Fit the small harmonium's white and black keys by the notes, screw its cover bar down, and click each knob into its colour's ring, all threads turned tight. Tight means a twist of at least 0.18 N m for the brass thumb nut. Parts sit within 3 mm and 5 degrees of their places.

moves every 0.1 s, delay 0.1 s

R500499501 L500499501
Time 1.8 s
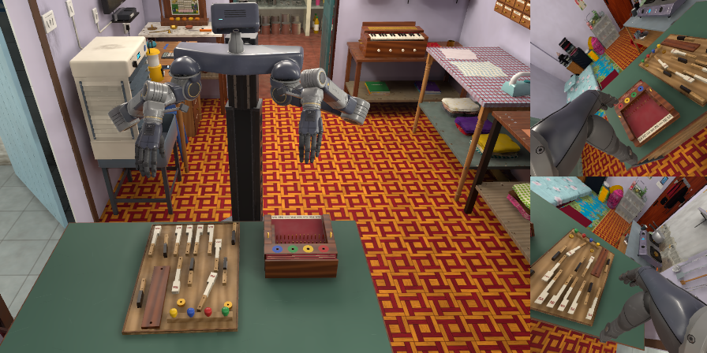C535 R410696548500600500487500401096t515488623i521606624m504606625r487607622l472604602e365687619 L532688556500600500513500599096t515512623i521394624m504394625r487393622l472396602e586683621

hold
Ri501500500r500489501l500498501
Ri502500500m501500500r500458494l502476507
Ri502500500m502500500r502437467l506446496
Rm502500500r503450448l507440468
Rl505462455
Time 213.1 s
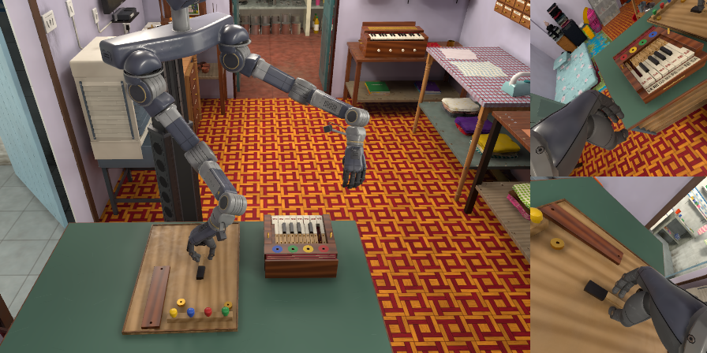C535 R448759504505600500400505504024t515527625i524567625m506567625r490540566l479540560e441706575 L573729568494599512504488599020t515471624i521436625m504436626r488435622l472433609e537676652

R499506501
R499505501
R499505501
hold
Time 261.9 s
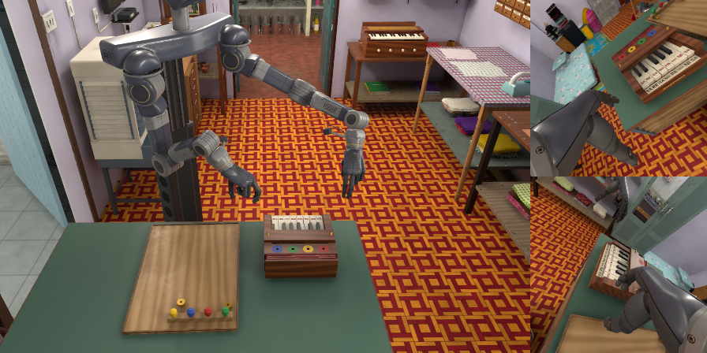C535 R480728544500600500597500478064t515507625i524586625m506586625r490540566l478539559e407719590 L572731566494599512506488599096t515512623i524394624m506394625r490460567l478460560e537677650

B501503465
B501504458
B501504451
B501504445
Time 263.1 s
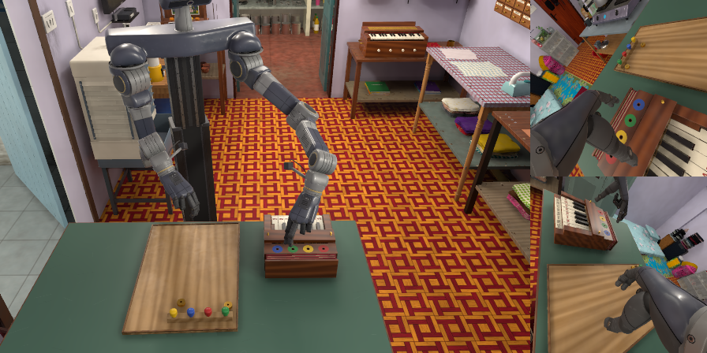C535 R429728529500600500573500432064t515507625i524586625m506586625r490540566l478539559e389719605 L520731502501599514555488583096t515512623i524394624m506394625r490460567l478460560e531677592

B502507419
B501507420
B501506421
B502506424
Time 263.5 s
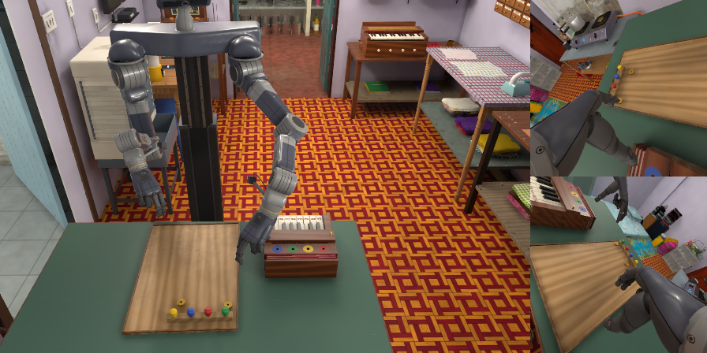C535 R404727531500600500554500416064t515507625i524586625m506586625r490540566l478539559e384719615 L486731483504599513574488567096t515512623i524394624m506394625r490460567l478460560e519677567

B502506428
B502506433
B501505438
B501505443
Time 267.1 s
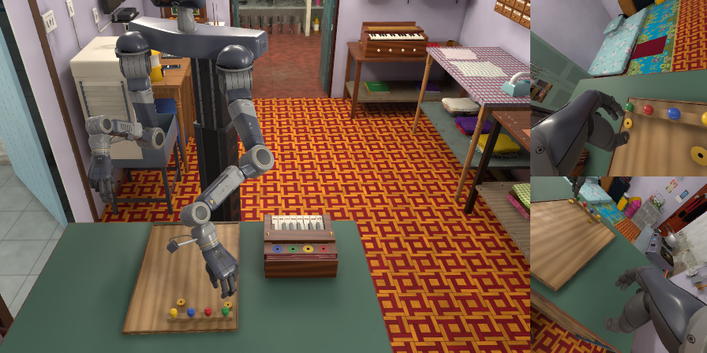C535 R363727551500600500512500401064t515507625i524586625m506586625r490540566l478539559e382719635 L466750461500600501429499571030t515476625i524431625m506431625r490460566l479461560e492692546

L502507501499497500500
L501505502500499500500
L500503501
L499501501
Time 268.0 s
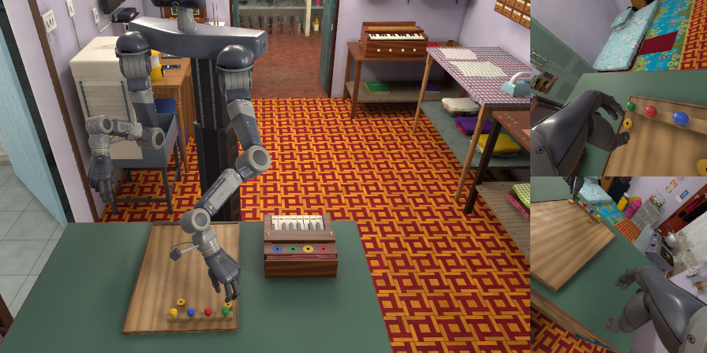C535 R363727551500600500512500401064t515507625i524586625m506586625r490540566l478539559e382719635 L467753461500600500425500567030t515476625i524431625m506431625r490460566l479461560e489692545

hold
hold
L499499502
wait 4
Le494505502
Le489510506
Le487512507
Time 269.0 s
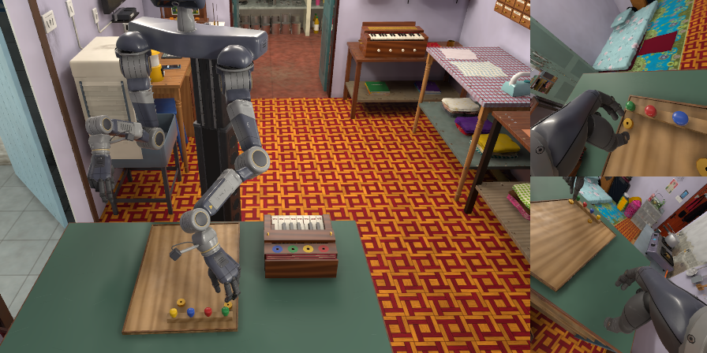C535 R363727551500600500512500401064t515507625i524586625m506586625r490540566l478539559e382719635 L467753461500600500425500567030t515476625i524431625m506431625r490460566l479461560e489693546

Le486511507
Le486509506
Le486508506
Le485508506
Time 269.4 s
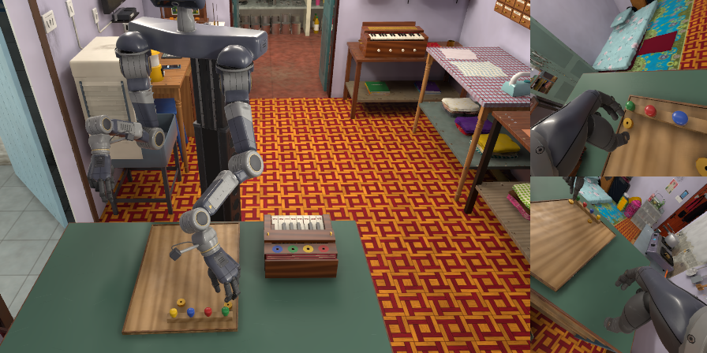C535 R363727551500600500512500401064t515507625i524586625m506586625r490540566l478539559e382719635 L467753460500600500425500566030t515476625i524431625m506431625r490460566l479461560e483698549

L499500501
hold
Le496501501
hold
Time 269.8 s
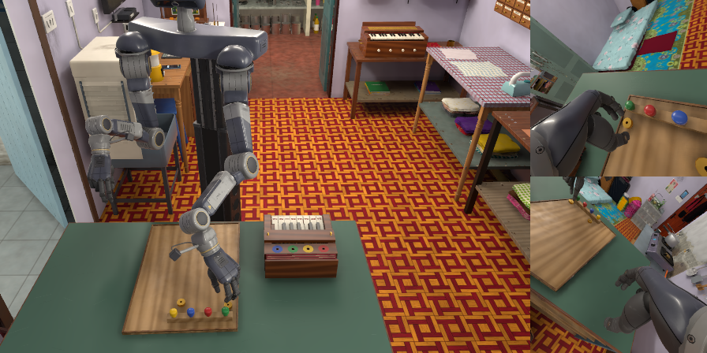C535 R363727551500600500512500401064t515507625i524586625m506586625r490540566l478539559e382719635 L467754460500600500425500566030t515476625i524431625m506431625r490460566l479461560e480701551

hold
hold
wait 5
L504504500500502500500
L507509499500504500500
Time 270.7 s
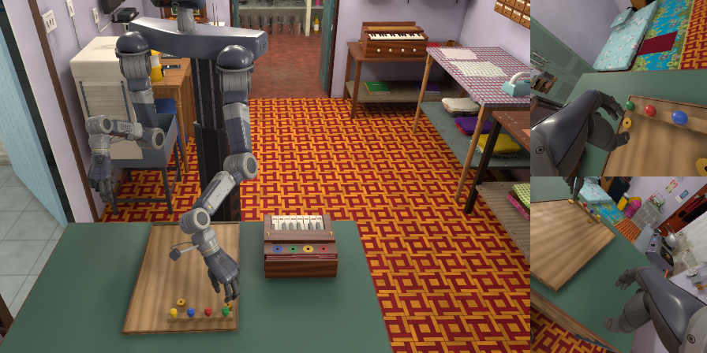C535 R363727551500600500512500401064t515507625i524586625m506586625r490540566l478539559e382719635 L467754460500600500425500566030t515476625i524431625m506431625r490460566l479461560e479701552

L509511499500505500500
L508510499499505500500
L504510500
L501511501
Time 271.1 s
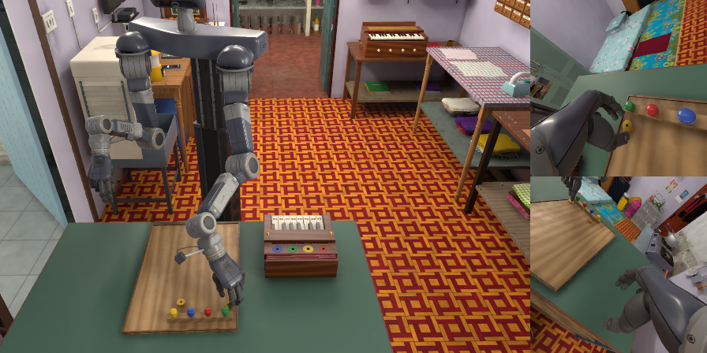C535 R363727551500600500512500401064t515507625i524586625m506586625r490540566l478539559e382719635 L470758459500600500430500571030t515476625i524431625m506431625r490460566l479461560e481702553

L499510501500500500500
L500508501
L500504501
hold
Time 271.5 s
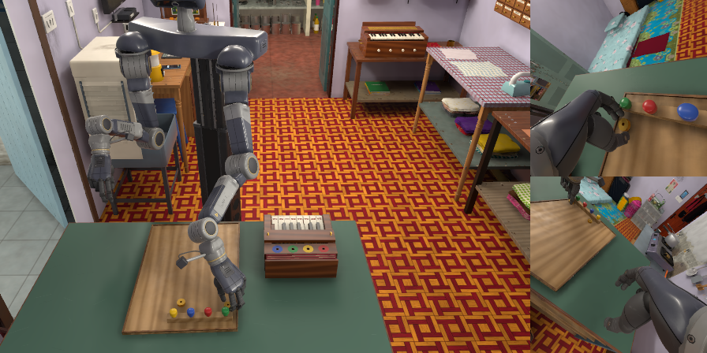C535 R363727551500600500512500401064t515507625i524586625m506586625r490540566l478539559e382719635 L471763459500600500430500572029t515476625i523433625m506431625r490460566l479461560e480702553

L500502501
L499501501i501497501
L498501502i501496501
L497501504
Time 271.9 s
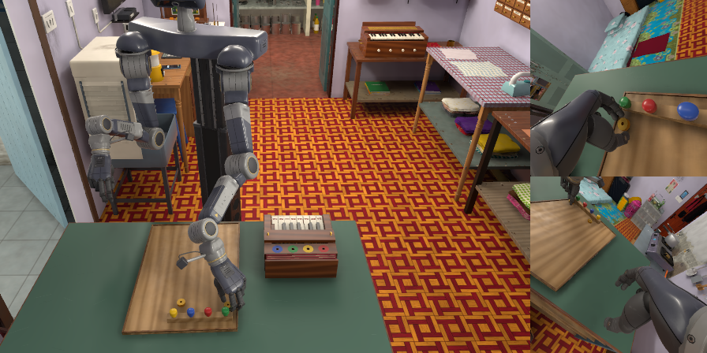C535 R363727552500600500512500401064t515507625i524586625m506586625r490540566l478539559e382719635 L471763459500600500430501572029t515476625i523433625m506431625r490460566l479461560e480702553

L496501505
L496501505i501498500
L496502505
L496502504
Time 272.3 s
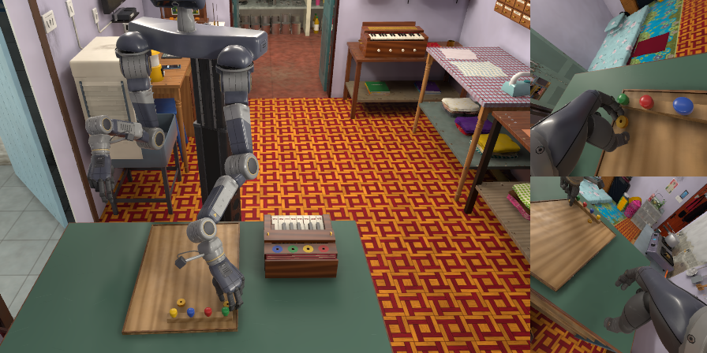C535 R363727551500600500512500401064t515507625i524586625m506586625r490540566l478539559e382719635 L469764461500600500430500572031t515476625i524429626m506431625r490460566l479461560e480703554

L498501503i500501500
Li499502500
Lt500501500
Li499503500
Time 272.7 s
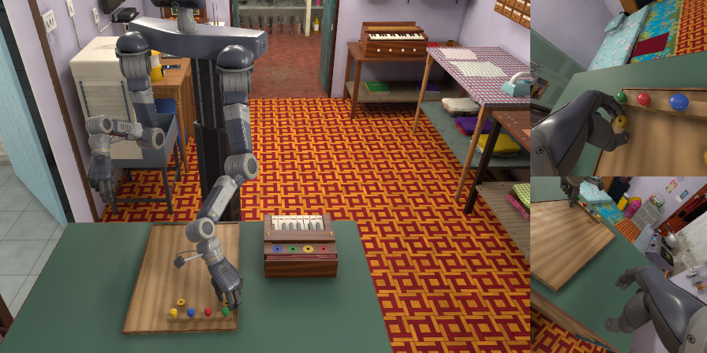C535 R363727551500600500512500401064t515507625i524586625m506586625r490540566l478539559e382719635 L468764461500600500430500572030t515475625i524429626m506431625r490460566l479461560e479703554

L500500502
L500493502i500503499
L500486502
L500480501i500500499
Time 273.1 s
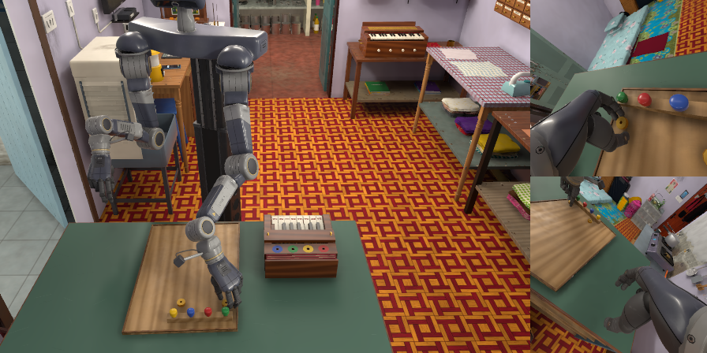C535 R363728551500600500512500401064t515507625i524586625m506586625r490540566l478539559e382719635 L468763462500600500430500572030t515476625i524432625m506431625r490460566l479461560e479704555

L500479501i500499500
L500483501
L500489501i500499501
L500493501
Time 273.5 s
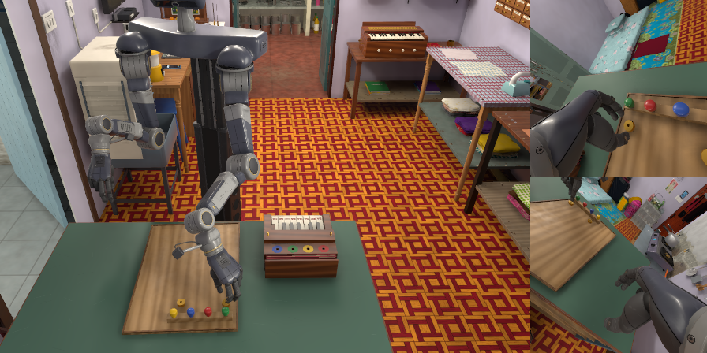C535 R363727551500600500512500401064t515507625i524586625m506586625r490540566l478539559e382719635 L468755462500600500430500572030t515476625i524431625m506431625r490460566l479461560e480704555

L500495501
hold
L500498501
L500498501
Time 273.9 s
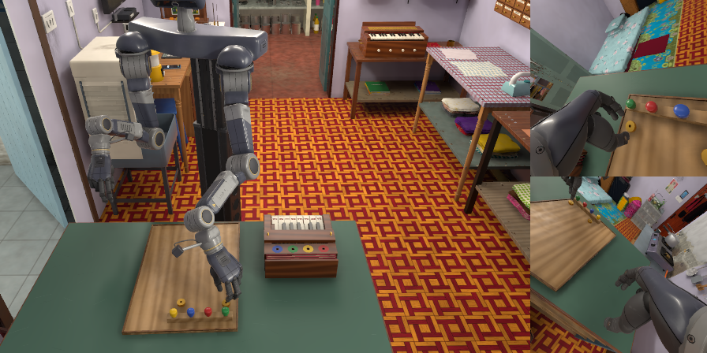C535 R363727551500600500512500401064t515507625i524586625m506586625r490540566l478539559e382719635 L468754462500600500430500572030t515476625i524431626m506431625r490460566l479461560e481704555

hold
hold
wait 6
L500502501500503500500
L500505501500506500500
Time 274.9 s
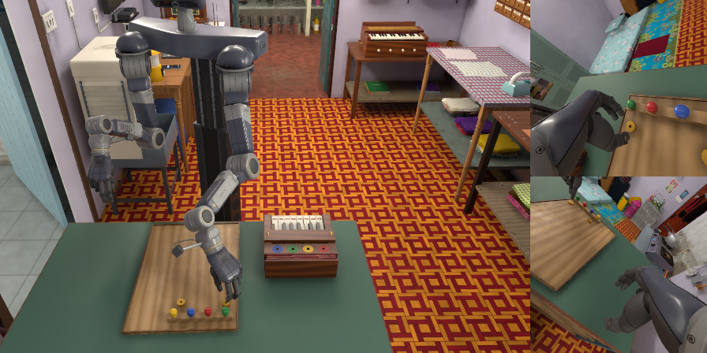C535 R363727551500600500512500401064t515507625i524586625m506586625r490540566l478539559e382719635 L468754462500600500431500572030t515476625i524431626m506431625r490460566l479461560e481703555

L501507501500509500500
L502508501500511500500
L502508501500509500500
L501506501500506500500
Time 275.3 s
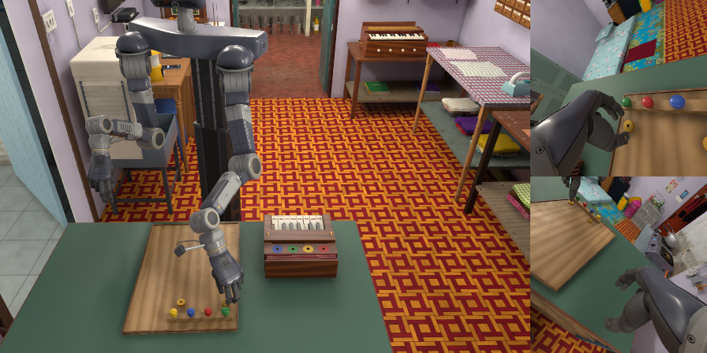C535 R363727551500600500512500401064t515507625i524586625m506586625r490540566l478539559e382719635 L469757461500600500441500581030t515476625i524431626m506431625r490460566l479461560e482705557

L500507501
L500510501500501501500
L500510501
L500508501499500500500
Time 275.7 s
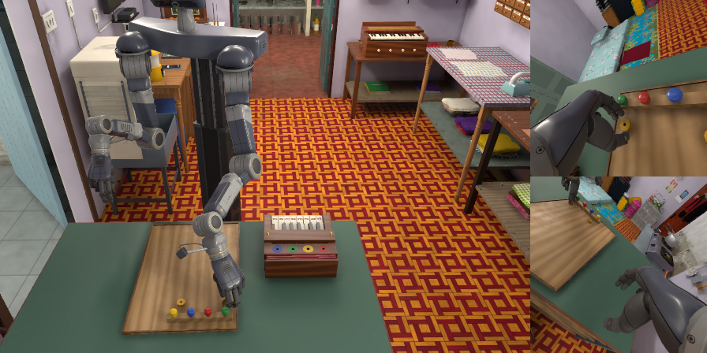C535 R363727551500600500512500401064t515507625i524586625m506586625r490540566l478539559e382719635 L469761461500600501445499583030t515476625i524431626m506431625r490460566l479461560e483706558

L499504501
hold
L500500501
L500500502
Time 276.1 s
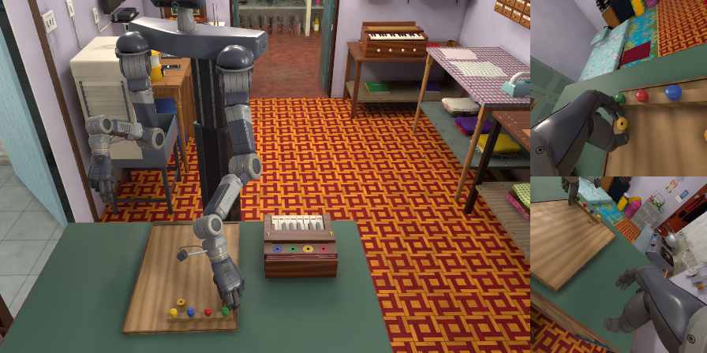C535 R363727551500600500512500401064t515507625i524586625m506586625r490540566l478539559e382719635 L469763461500600500445500583030t515476625i524431626m506431625r490460566l479461560e483706558

L499500503e503498499
L498500504
L497501505
L497503505
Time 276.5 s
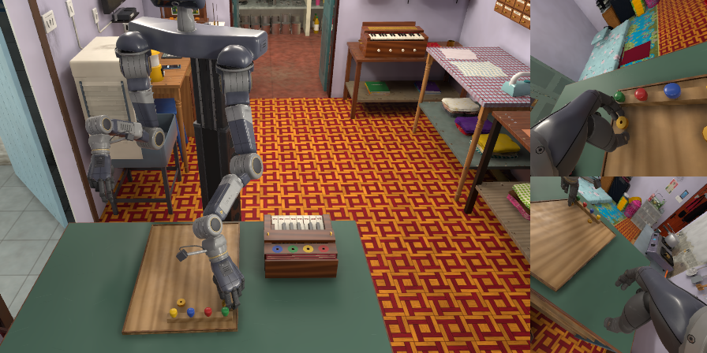C535 R363727551500600500512500401064t515507625i524586625m506586625r490540566l478539559e382719635 L469764462500600500445500583030t515476625i524431626m506431625r490460566l479461560e483706558

hold
hold
hold
L499494502
L499486502i500501499
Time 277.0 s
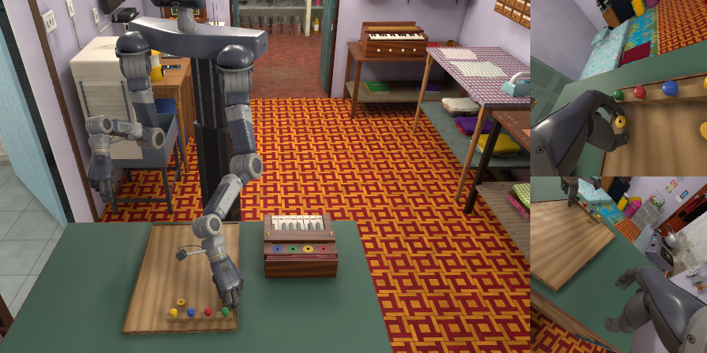C535 R363727551500600500512500401064t515507625i524586625m506586625r490540566l478539559e382719635 L468764463500600499445500583031t515476625i524430626m506431625r490460566l479461560e483706559

L500480501
L501479501
L500482501
L500488501i500500501
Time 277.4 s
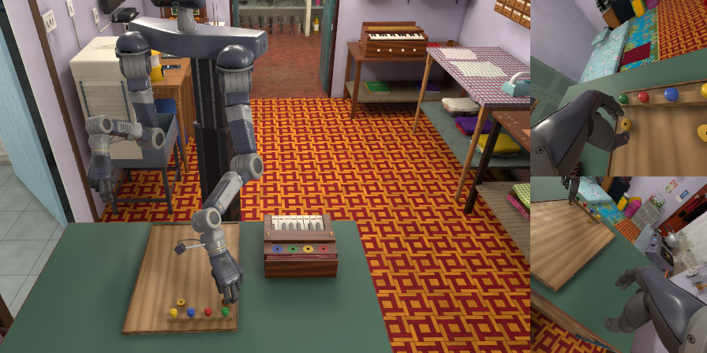C535 R363727551500600500512500401064t515507625i524586625m506586625r490540566l478539559e382719635 L468757463500600500445500583030t515476625i523431625m506431625r490460566l479461560e484706559

L500493501
L500496501
L500497501
hold
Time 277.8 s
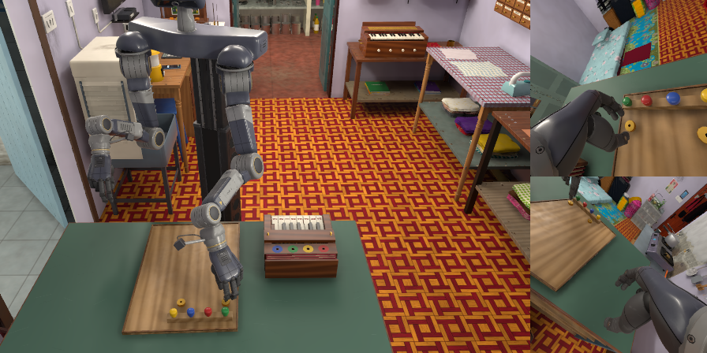C535 R363727551500600500512500401064t515507625i524586625m506586625r490540566l478539559e382719635 L468754463500600500445500583030t515476625i523431626m506431625r490460566l479461560e484706559

hold
hold
L500504501t500502500i500498500m500498501
L501509501
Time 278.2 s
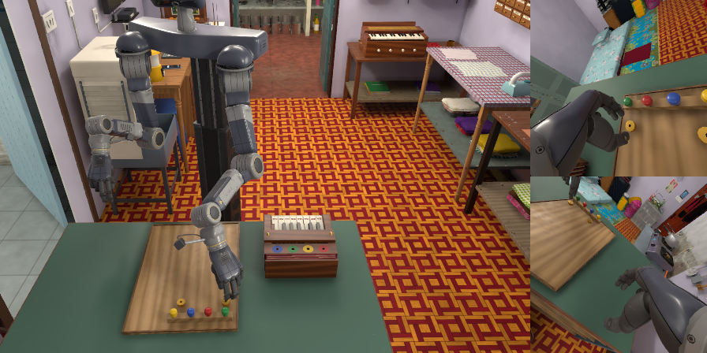C535 R363727551500600500512500401064t515507625i524586625m506586625r490540566l478539559e382719635 L468754463500600500445500583030t515476625i523431626m506430625r490460566l479461560e484706559

L501511500500501500500m500499500
L501510500
L501509501500500500500
L500509502
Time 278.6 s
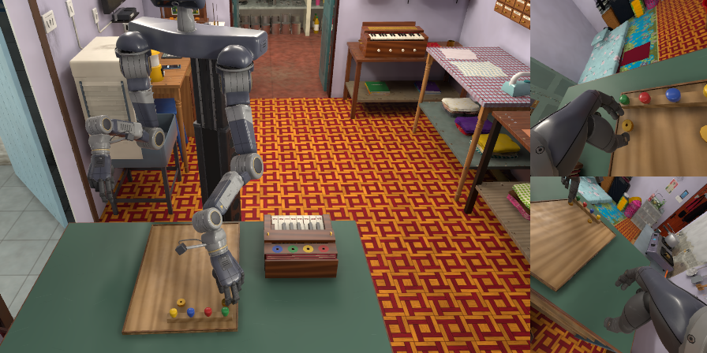C535 R363727551500600500512500401064t515507625i524586625m506586625r490540566l478539559e382719635 L469759462500600500445500584034t515478625i524429626m506429625r490460566l479461560e484706559

L500510501
L500510501
L500508501
L500506501
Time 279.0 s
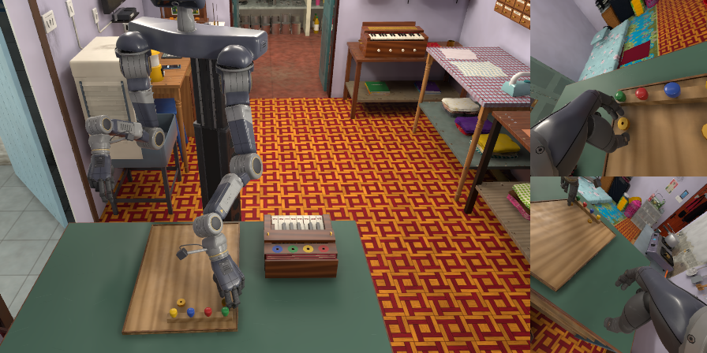C535 R363727551500600500512500401064t515507625i524586625m506586625r490540566l478539559e382719635 L469763463500600500445500584034t515478625i524429626m506429625r490460566l479461560e483706559

hold
L499501502
Li500499500
hold
Lt500495500i500505500m500504500
Lm500505500
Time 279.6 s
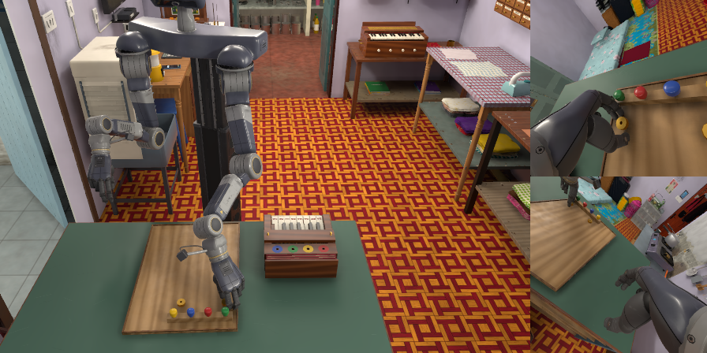C535 R363727551500600500512500401064t515507625i524586625m506586625r490540566l478539559e382719635 L469764462500600500445500584033t515478624i523429625m506429625r490460566l479461560e483706559

Lt500494500i500506500m500505500
Lt500495500i500507500m500505500
Lt500495500i500507500m500505500
Lt500500499i500505499m500505500
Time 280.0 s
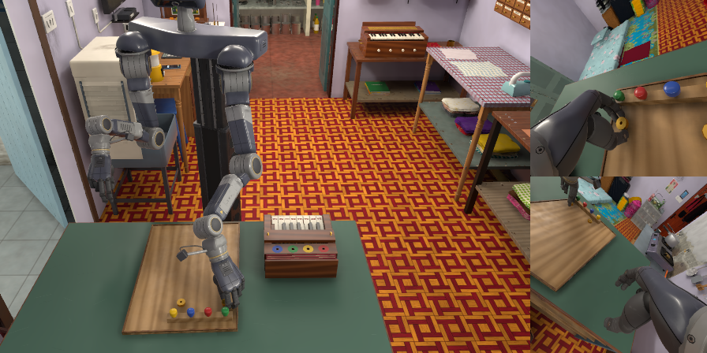C535 R363727551500600500512500401064t515507625i524586625m506586625r490540566l478539559e382719635 L469764462500600499445500584022t515472625i524434626m506435625r490460566l479461560e483706559

Li500502499m500505500
Lt501493498i499506498m500501499r500500499
Lt501487497i499507498m500501498r500500497l500500498
Lt501483496i499509498m500503498l501500497
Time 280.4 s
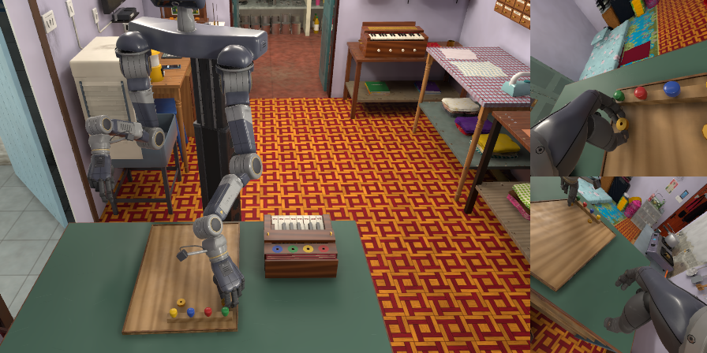C535 R363727551500600500512500401064t515507625i524586625m506586625r490540566l478539559e382719635 L469764462500600500445500584020t515473624i524436626m506439626r490460566l479461560e483706559

Lm500505498r500500497
L500500502t502486497r500500497l501499497
L500497502r500500497
L500490501r500500497l500500498
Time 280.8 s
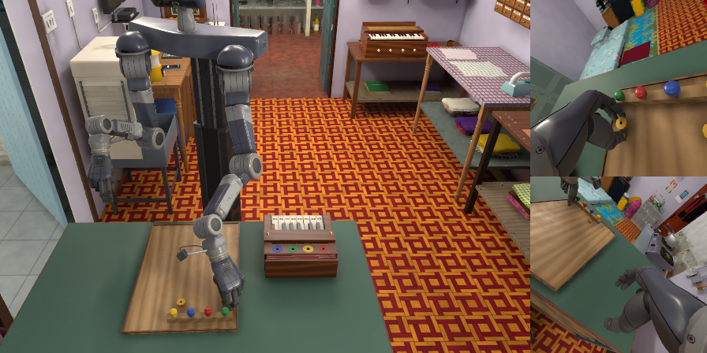C535 R363727551500600500512500401064t515507625i524586625m506586625r490540566l478539559e382719635 L469764463500600500445500584018t514470624i524436626m506438625r490460562l479460556e483706559

L501481501i498510497r500500497l500500498
L506471505500497500500
L513466511500493500500r500499498l500499498
L524467518500488500500e510503507
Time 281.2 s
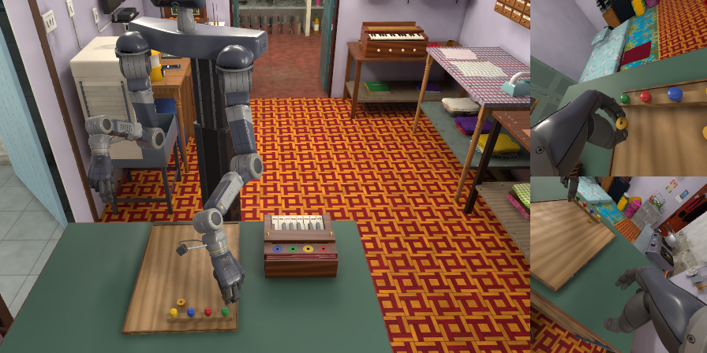C535 R363727551500600500512500401064t515507625i524586625m506586625r490540566l478539559e382719635 L470757463500600500444500583018t514470625i524436626m506438625r490460559l479460554e484707560

L534470524500484500500
L538473526501482500500t503486496r500499499l500499498
L538475527501481500500
L538477527500481499500
